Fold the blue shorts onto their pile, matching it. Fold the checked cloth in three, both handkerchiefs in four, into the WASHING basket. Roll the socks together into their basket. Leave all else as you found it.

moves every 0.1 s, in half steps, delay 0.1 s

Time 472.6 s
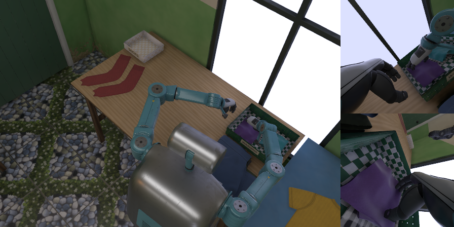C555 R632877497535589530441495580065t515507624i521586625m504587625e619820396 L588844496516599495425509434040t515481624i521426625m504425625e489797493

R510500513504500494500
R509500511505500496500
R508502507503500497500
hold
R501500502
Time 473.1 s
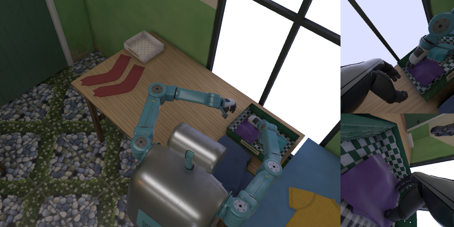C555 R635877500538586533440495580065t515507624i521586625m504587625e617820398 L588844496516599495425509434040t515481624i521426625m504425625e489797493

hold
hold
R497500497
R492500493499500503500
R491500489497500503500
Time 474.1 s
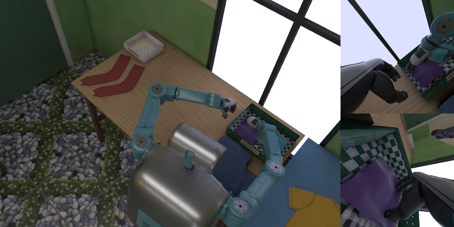C555 R633878498536587532441495580065t515507624i521586625m504587625e620820396 L588844496516599495425509434040t515481624i521426625m504425625e489797493

R504502505501500497500
R508502507503500497500
R509500511503500497500
R510500513503500497500
R509500511503500497500
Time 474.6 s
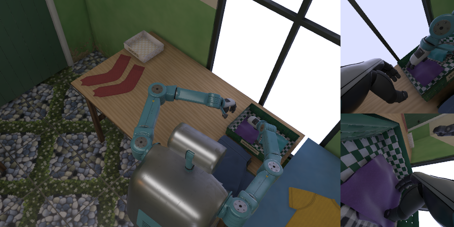C555 R634878500538586533440495580065t515507624i521586625m504587625e618820398 L588844496516599495425509434040t515481624i521426625m504425625e489797493

R508502507
hold
hold
hold
hold
R500492500 L497502503500502500500
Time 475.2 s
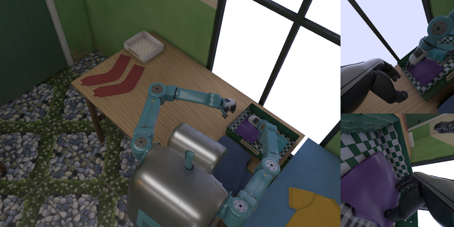C555 R636878501539585534440495580065t515507624i521586625m504587625e615821400 L588844496516599495425509434040t515481624i521426625m504425625e489797493

R500484500 L493504510500504500500
R499474498 L491508515500506500500
R499470498 L490510518500506500500
R497470497501504502500 L489510518500508500500
R494476496502506504500 L490510516500508500500
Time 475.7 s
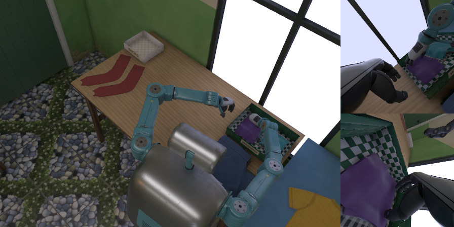C555 R635872501539585534441495581065t515507624i521586625m504587625e619817398 L586846500515599494422509438040t515481624i521426625m504425625e486799493

R496478495502514510500 L491512515500508500500
R493482494503520516500t500501500m500499500 L493512514500506500500
R491484491504524518500e522478485 L494512516500506500500
R490484492504524518500i500499500 L495512513500506500500
R489486490504524518500 L495512513500506500500
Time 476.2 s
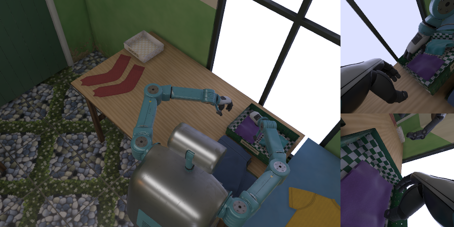C555 R634868499535589530456487589064t515508624i521586625m504586625e623814394 L584848503515599493419509443040t515481624i521426625m504425625e483800494

R488488488502526519500 L495512513500506500500
R485488487501526517500 L495512513500506500500
R485490487503524516500t500501500i500499500m500499500 L496510511500506500500
R485492487504524518500 L498510510500506500500
R485494487502526519500t500502500m500500501 L498510510500506500500
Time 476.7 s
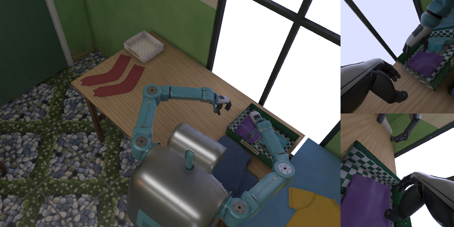C555 R630865496527593526479479596063t515508624i521585625m504585625e627810390 L583851506514599492415508447040t515481624i521426625m504425625e482802494

R485496487502526519500t500501500m500499500 L498510510502508499500e498498501
R486496489504524518500 L497508508500506500500
R488498488502526514500 L499506507500506500500
R486498489501528513500 L498508505
R487500491501528511500 L498508505500504500500
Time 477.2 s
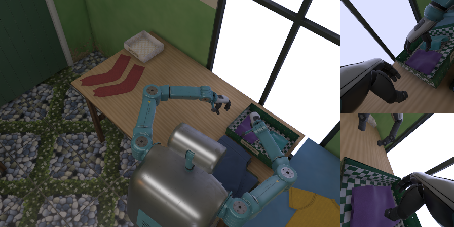C555 R625864492518596522509476597061t515509624i521585625m504584625e629813387 L582854509514599492412509453040t515481624i521426625m504425625e482803494

R489500490498528510500e495502504 L498508505
R487502491498528510500e493500510 L498508505500504500500
R485502491497528508500 L498508505
R487504491497528508500 L498506505500502500500
R487502491498528510500 L498504505500502500500
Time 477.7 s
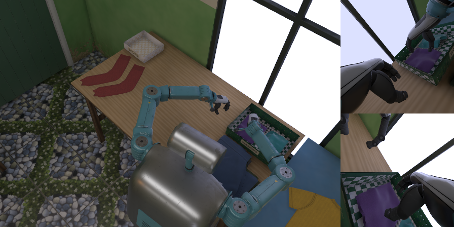C555 R622864489515598517536479591061t515509624i521585625m504584625e627815389 L582856510514599491411509455040t515481624i521426625m504425625e481804494

R487504491498528510500 L498504505500504500500
R487504491497528508500 L499506503
R487506491497528508500 L501506502500504500500
R490508492499524507500 L501504502
R492506493498520505500 L498502501500502500500
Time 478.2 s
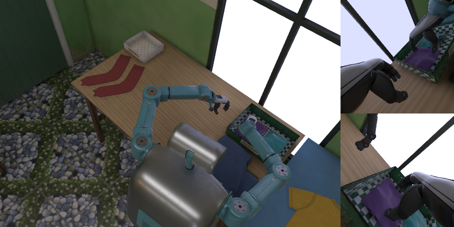C555 R618866486510599512559484579061t515509624i521585625m504584625e624817392 L581857511514599491410509458040t515481624i521426625m504425625e482805494

R494504496498514505500
R496502500499508503500
hold
hold
hold
R499506498
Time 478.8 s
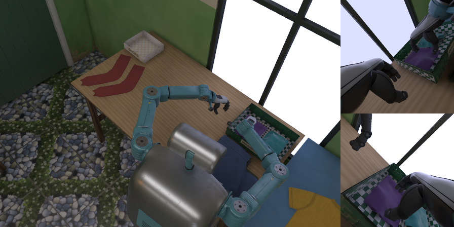C555 R617866486509599510565486575061t515509624i521585625m504584625e623818393 L581857511513599491410509458040t515481624i521426625m504425625e481805494

R497514499
R495522498
R493524499498502501500
R495526498e495506504
R495526498499502503500e495506503
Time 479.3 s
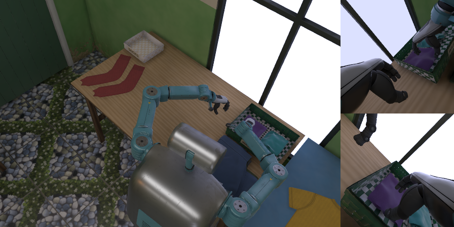C555 R616872485509599509565487575061t515509624i521585625m504584625e622820394 L581857511513599491410509458040t515481624i521426625m504425625e481805494

R497526499e494510501
R500526500e494512501
R500526500 L500502500
R500522500t500501500i500499500
R500514500m500499500
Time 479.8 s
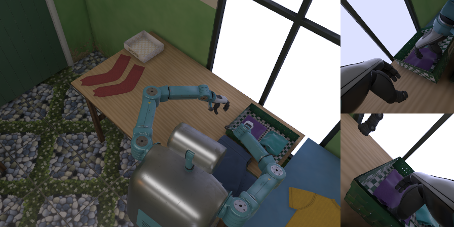C555 R616878485508599509566488574061t515509624i521585625m504584625e621823394 L581857511513599491410508458040t515481624i521426625m504425625e481805494

R500508500501500497500t500503500i500497500m500497500
R503504501503500497500t500504500m500499500
R504504505503500497500t500510500i500494500m500497500
R507504506503500497500t501517499i500490500m500495500
R508504507503500497500t501517498i500490499m500494499
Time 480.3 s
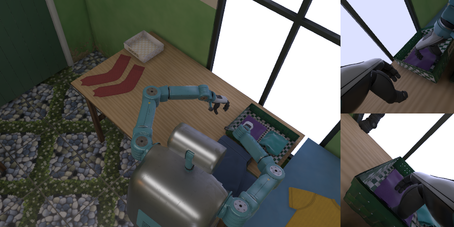C555 R617879486510599511565485574048t515517624i521578625m504581625e620823394 L581857511514599491410509458040t515481624i521426625m504425625e481805494

R507502506503500497500t501520496i499487498m500491498
R506500504504500498500t500512498m500492499
R503498503t500504500i500496500m500495500
Rt499497502m500497501
Rt499495502
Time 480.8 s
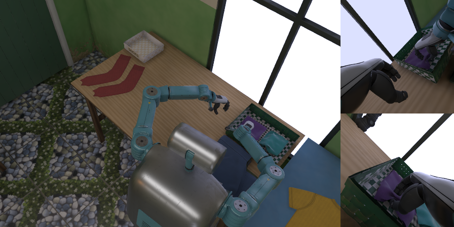C555 R618879487511599513565483574023t516531623i521567624m504571625e620824394 L581857511513599491410509458040t515481624i521426625m504425625e481805494

Rm500498500
Rt500497501
Ri500500501
R500498500501500497500t500498501i500501501m500499501
R501492502506500493500
R503488501509500491500
R503488501511500491500i500499500m500499500
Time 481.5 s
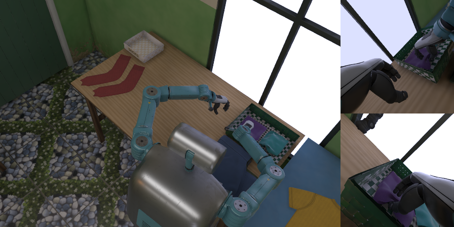C555 R618878488514598516564479573027t515527624i521568625m504569625e620824394 L581857511514599491410509458040t515481624i521426625m504425625e481805494

R503490501510500493500t500494500i500505500m500504500
Rt500489500i500509500m500509500
Rm500508500
hold
hold
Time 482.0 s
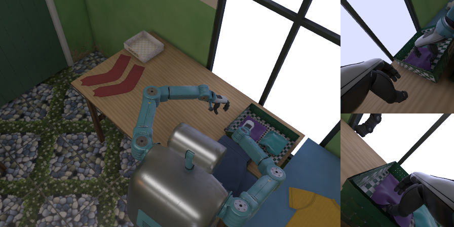C555 R619876488518596521564472572044t515518624i521576625m504577625e621824392 L581857511513599491410509458040t515481624i521426625m504425625e481805494

hold
Rt500502500i500498500m500498500
R497500499t500506500i500497500
Rt500503500i500498500m500498500
R497500497t500505500i500495500m500495500
Rt500504500i500495500m500495500
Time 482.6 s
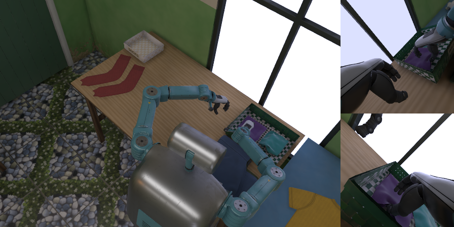C555 R618876488518596521564473572039t515520624i521574625m504574625e621825392 L581857511513599491410509458040t515481624i521426625m504425625e481805494

R499498498t500501500i500499500m500499500
Rt500507499i500496499m500498499
Rt500501500i500498500m500498500
R499500498t500502500i500498500m500499500
Rt500508498i500494499m500496499
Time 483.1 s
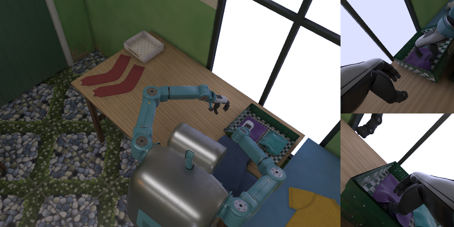C555 R618876487518596521564473572029t515525624i521569625m504570625e621824392 L581857511513599491410509458040t515481624i521426625m504425625e481805494

Rt500502500i500498500m500497500
Rt500506499i500497500m500498500
Rt500497501i500501501
Rt500499500
Rt500504499i500496499m500497499
R499500498t500500501i500498500m500498500
Rt500502500i500498500m500499500
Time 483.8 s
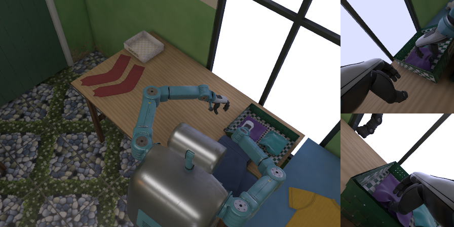C555 R618876487518596521564473572023t515529624i521566625m504567625e621825392 L581857511513599491410509458040t515481624i521426625m504425625e481805494

Rt501509498i500494499m500498500
Rt500501500i500499500m500500501
Rt500505499i500497499m500498500
Rt499496502i500501501
Rt500499500
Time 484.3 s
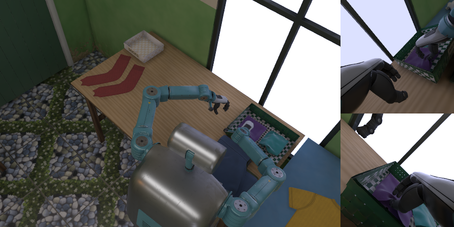C555 R618876487518596521564473572015t515533624i521561625m504564625e622825392 L581857511513599491410509458040t515481624i521426625m504425625e481805494

R498500501t500507498i500495499m500497499
Rt500502500i500498500m500496500
R499500498
Rt500498501i500500501m500501500
Rt501508497i500493498m500498499
Rt502517494i499488496m500495498
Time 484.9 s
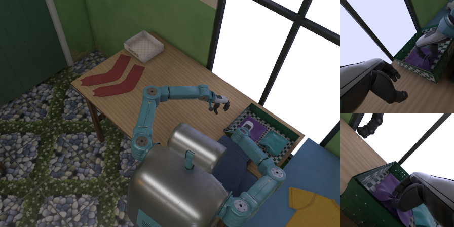C555 R618876487518596521564472572010t515535624i521559625m504561625e622825392 L581857511513599491410509458040t515481624i521426625m504425625e481805494

Rt501514495m500495499
Rt501512496i499492497m500496499
Rt501513495i500490496
Rm500498499
Rt502514495i500489496m500498499
hold
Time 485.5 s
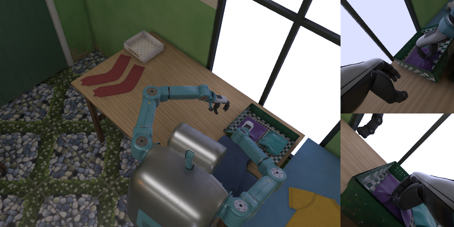C555 R618876487518596521564473572000t516543622i522556625m504555623e622825392 L581857511513599491410509458040t515481624i521426625m504425625e481805494

Rm500498500
Ri499488495m500497499
Rt502514494
Ri499487495m500497499
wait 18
R500500500498500501500t502513495
R499498498t501509497i498492497m500499500
R499498498496500502500t500499500i498500499m500503501
Rt500491502i499505501m500505502
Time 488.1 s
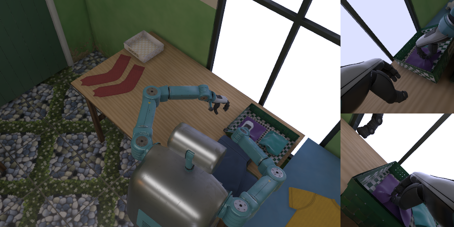C555 R617876486517597519564474573000t515542622i522555625m504555624e622824392 L581857511513599491410509458040t515481624i521426625m504425625e481805494

R500500500497500503500t500491502
R499498498497500503500t500488502i500508501m500506501
Rt500495501i500503500m500503500
R499500498496500502500t500494500i500506500m500506500
Rt500499500i500501500m500502500
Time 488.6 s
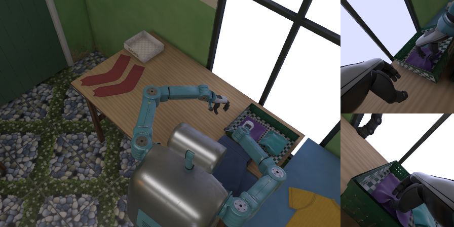C555 R617875486515597517564477573017t515531625i521562625m504562625e622824392 L581857511513599491410509458040t515481624i521426625m504425625e481805494

R502500499497500503500t500494500i500506500m500506500
R502500499497500503500t500498500i500501500m500502500
R502500499497502503500t500494500i500506500m500506500
R500500500496500502500t500499500i500501500m500501500e502490504
R499500498496500502500t500493500i500507500m500506500
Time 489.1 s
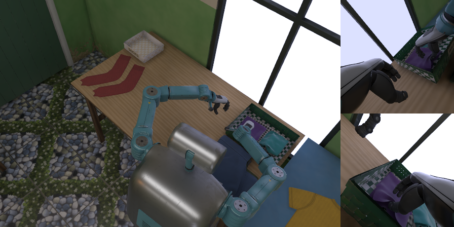C555 R617875486513598514565481574028t515525625i521568626m504569625e622823392 L581857511513599491410509458040t515481624i521426625m504425625e481805494

R501500497497500503500t500498500i500502500m500501500
R502498499497500503500t500493500i500507500m500507500
R502500499496500502500
R500502500
R500504500499500503500
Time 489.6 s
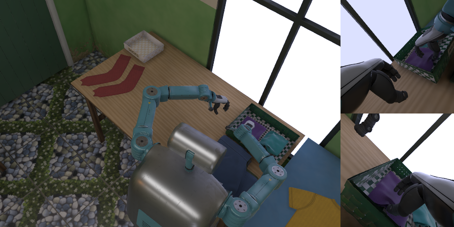C555 R618875485511599512565484574041t515519625i521575626m504575625e622822393 L581857511514599491410509458040t515481624i521426625m504425625e481805494

R502508499
R502512499498500501500
R502514499
R500514500
R500512500
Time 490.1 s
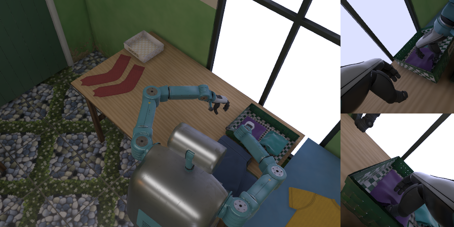C555 R618878485510599511565486574043t515518625i521576626m504576625e621823393 L581857511513599491410509458040t515481624i521426625m504425625e481805494

R500510500
R502508499498500501500
Rt501499500
R502508499
hold
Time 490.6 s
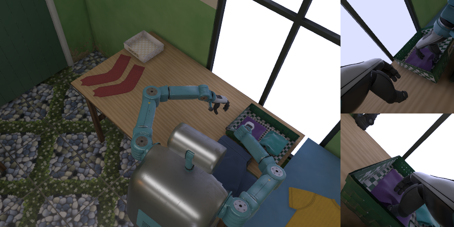C555 R618879485509599510565486574043t515518624i521576626m504576625e621823393 L581857511514599491410509458040t515481624i521426625m504425625e481805494

R501506497
R498502496
R498494496t501498500
R499484494498500501500
R499476494499500503500t500499500
R501476493499500503500
R506482493497500503500
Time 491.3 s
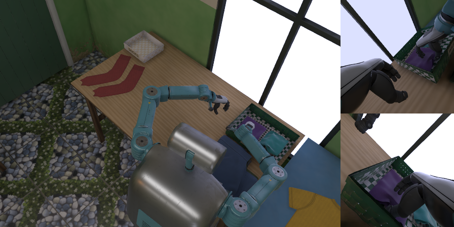C555 R617875484508599509566488574044t516517624i521576626m504576625e623822392 L581857511514599491410509458040t515481624i521426625m504425625e481805494

R510490493t500501500
R512496492
R516498491
R519500489
R517502490
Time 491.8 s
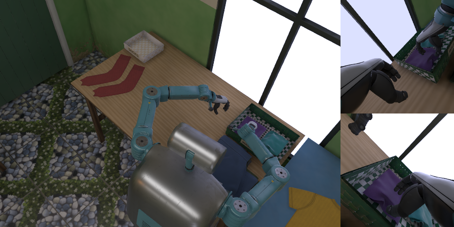C555 R620873482507599508566489575044t516517624i521576626m504576625e625821390 L581857511514599491410509458040t515481624i521426625m504425625e481805494

R513500494
R507500497
R504500498
hold
hold
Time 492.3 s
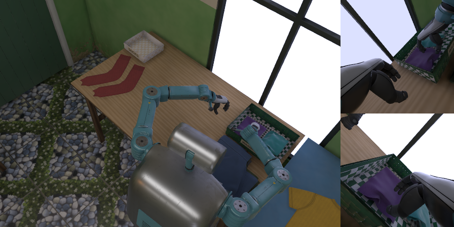C555 R623874480507599508566489575044t516517624i521576626m504576625e626821388 L581857511513599491410509458040t515481624i521426625m504425625e481805494

R501502502
R501506502
R503510501e499496503
R503512501
R503514503
R503516501
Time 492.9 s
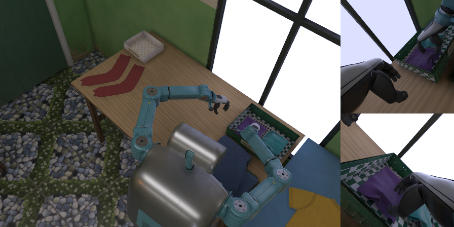C555 R623876481507599508566489575044t516517624i521576626m504576625e626821388 L581857511514599491410509458040t515481624i521426625m504425625e481805494

R503514503
R502512504
R501510502
R503508501
hold
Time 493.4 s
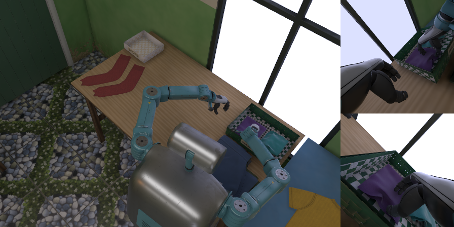C555 R624879481507599508566489575044t516517624i521576626m504576625e625822389 L581857511513599491410509458040t515481624i521426625m504425625e481805494

hold
Rt499500500
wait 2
R501504502t499502500i500499500m500499500
R503504503t500504500i500496500
R504504505t500502500i500497500m500498500
R505504506t500503500
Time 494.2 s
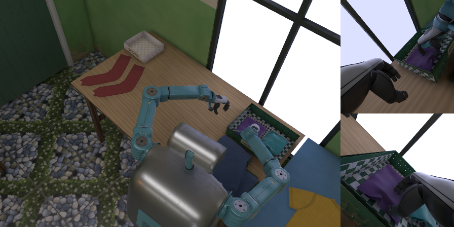C555 R625879482507599508566490575041t515519624i521574626m504575625e625822389 L581857511514599491410509458040t515481624i521426625m504425625e481805494

R505504506t501510499i500494499m500496500
R506504504t501518496i499489497m500494498
R506504504t502521495i499486497m500492498
R504502505t501516495i499489497m500492498
R504500505i500492498
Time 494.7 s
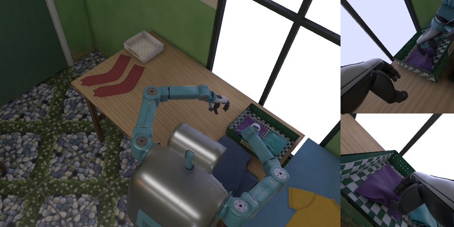C555 R626879483507599508566490575013t516537621i521562623m504568624e624822390 L581857511513599491410508458040t515481624i521426625m504425625e481805494

R504500505t501506499i500494499m500495500
Rt501505499i500495499
R502500504t501506499i500494499m500496500
Rt501508498i500493498m500495499
R503502503
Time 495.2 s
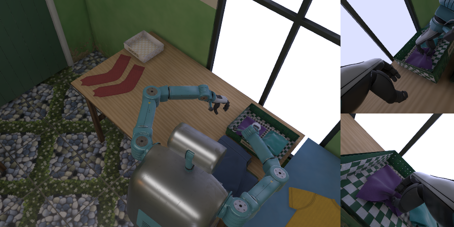C555 R627879484507599508566490575005t516540620i521558623m504562624e624822390 L581857511514599491410509458040t515481624i521426625m504425625e481805494

R503502503t501509497i500492498m500495499
Rt500509497
Rt500508498i500493498
Rt500509497i499492498
Rt500511496i499492497m500496499
R501504502t501512496i499491497m500495499
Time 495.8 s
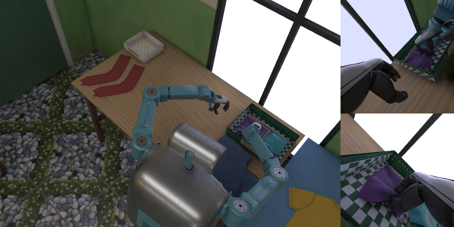C555 R627879484507599508566489575003t516540622i521556624m504559624e623822391 L581857511514599491410509458040t515481624i521426625m504425625e481805494

Ri500490497
Rt501513495
R500502500t501514495i500489496m501495498
Rm501494498
R500502500
R500500500
Rt500515495i498489496
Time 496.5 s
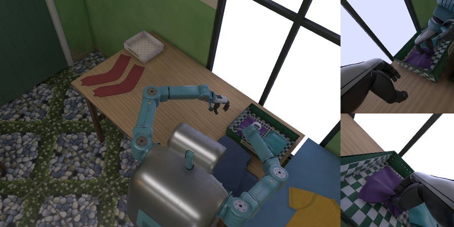C555 R627879485507599508566489575002t517540622i522556625m505557625e623822391 L581857511514599491410509458040t515481624i521426625m504425625e481805494

hold
Rt500515494
Rt501516494i499487495m500494498
Ri500487495
hold
Rm500494497
R502498499
R502492499501500497500t500517493i499487495
R500484500505500496500
R501478502506500495500
